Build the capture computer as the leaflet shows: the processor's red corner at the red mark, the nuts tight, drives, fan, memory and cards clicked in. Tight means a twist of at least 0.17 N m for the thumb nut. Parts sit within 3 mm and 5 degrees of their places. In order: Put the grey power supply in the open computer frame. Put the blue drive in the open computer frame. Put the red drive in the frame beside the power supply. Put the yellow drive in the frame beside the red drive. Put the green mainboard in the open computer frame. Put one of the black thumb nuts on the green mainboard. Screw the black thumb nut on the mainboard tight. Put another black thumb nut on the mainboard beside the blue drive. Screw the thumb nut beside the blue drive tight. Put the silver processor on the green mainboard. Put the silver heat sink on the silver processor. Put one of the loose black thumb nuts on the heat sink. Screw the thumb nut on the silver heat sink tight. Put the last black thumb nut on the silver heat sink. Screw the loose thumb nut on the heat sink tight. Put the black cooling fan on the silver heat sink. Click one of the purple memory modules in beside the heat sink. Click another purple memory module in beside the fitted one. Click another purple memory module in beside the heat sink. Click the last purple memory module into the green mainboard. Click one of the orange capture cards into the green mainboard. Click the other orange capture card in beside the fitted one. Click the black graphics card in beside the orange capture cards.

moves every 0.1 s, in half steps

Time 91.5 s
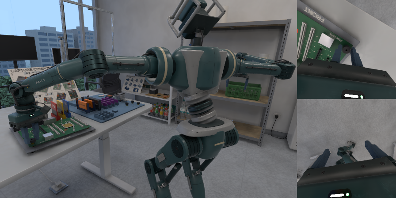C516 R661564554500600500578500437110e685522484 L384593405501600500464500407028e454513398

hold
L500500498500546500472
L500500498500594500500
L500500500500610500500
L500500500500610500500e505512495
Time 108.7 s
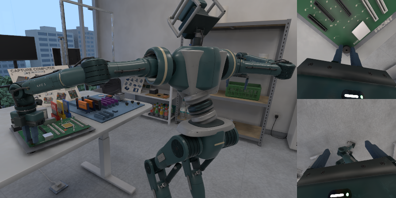C516 R661564554500600500578500437110e685522484 L384594405500600500597500477023e456519396

L500500502500550500500
L500500500500546500500
L500500500500526500500
L498500500500510500500
hold
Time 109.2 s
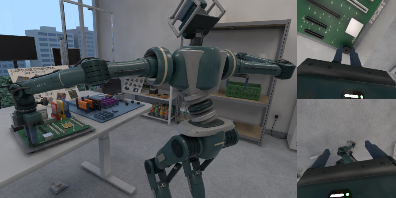C516 R661564554500600500578500437110e685522484 L385594406501600500588500452022e456520396

hold
L498500500500516500500
L498500500500528500500
L498500500500520500500
L498500500500508502500
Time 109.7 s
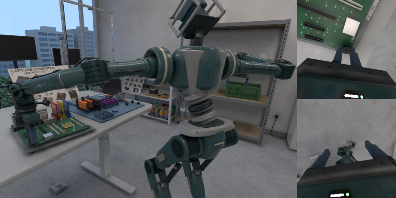C516 R661564554500600500578500437110e685522484 L385594406501600500581499441022e456520396

hold
hold
L498500500500516500500
L498500500500530500500
L498500500500522500500
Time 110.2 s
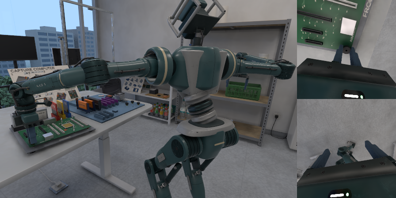C516 R661564554500600500578500437110e685522484 L385594406501600500573499431022e456520396

hold
hold
L498500500500518502500
L498500500500530502500
L498500500500522500500
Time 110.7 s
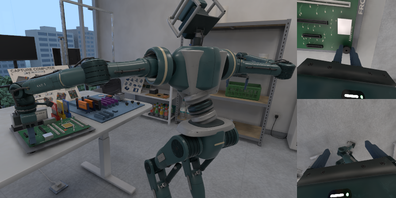C516 R661564554500600500578500437110e685522484 L385594405501600500564499423022e456520396

hold
hold
L500500502500502500520
L500500502500500500500
hold
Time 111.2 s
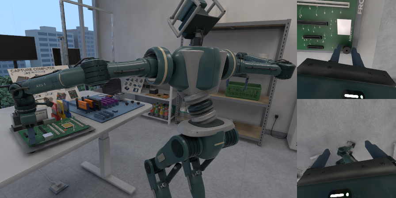C516 R661564554500600500578500437110e685522484 L384594406501600500562499421037e456520397

L501496502
L507476512
L515458524
L525462543500498498500e518494486
L534474564500496498500
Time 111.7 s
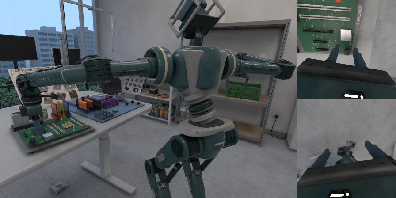C516 R661564554500600500578500437110e685522484 L389587413501600500562499422042e459518394

L548488585500494500500
L558496602500492500500
L562498611500492498500
L563500616500490498500e488500509
L563502616500490500500e480504516
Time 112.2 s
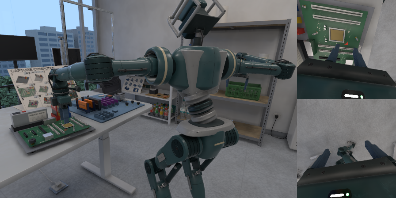C516 R661564554500600500578500437110e685522484 L405585442501600499568499427042e460516393

L565502618502490500500e475504521
L565504616502488499500e464504531
L565504616500488498500e455506541
L563504616500488498500e449504550
L564504614500486498500e444508563
